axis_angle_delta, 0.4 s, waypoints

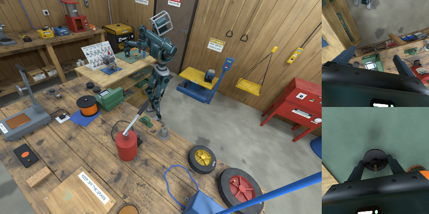R 284 -666 881, 0 0 -100, -86 -52 0, 67. L 390 357 1351, 0 0 -100, 0 100 0, 110. Base. Camera 802 1532 1887, -37 -62 -69, -90 41 12

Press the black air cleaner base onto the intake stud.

right position: 0.0 0.0 0.6; rotation: -0.18 -0.98 -0.05 0.1; gripper: 5.5
left position: 0.0 0.0 0.0
base: 0.0 0.0 0.0
